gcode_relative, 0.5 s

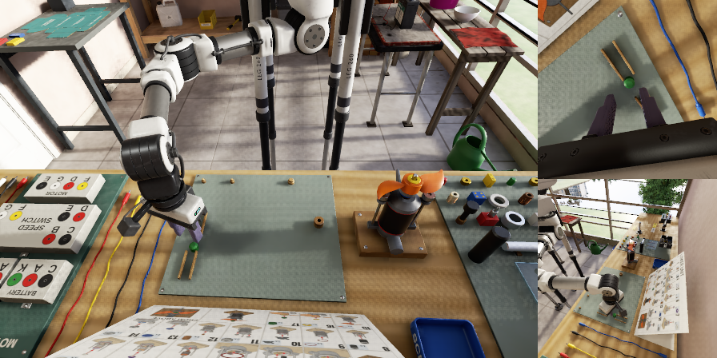R 769 -254 71, 0 1 -100, -33 -94 -1, 36. Base. Camera 1071 -28 582, -67 -9 -74, -7 100 -6

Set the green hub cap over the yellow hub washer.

G91 G1 X0.6 Y-4.2 Z-10.8
